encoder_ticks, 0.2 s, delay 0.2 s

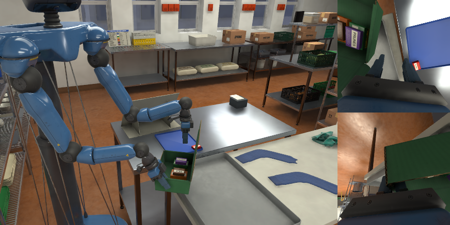R joints -29 14 83 -9 -64 15, 588 34 88, 55 15 -82, -27 96 0, 14. L joints 18 22 91 2 -112 8, 542 362 159, 4 -2 -100, -42 91 -3, 51. Torso joints 828. Base. Camera 1000 -836 927, -39 82 -42, 90 43 2
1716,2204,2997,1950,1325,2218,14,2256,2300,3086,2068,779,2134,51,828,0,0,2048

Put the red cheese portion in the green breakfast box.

1719,2201,3002,1959,1329,2217,7,2370,2384,2895,2055,865,2219,51,829,0,0,2048
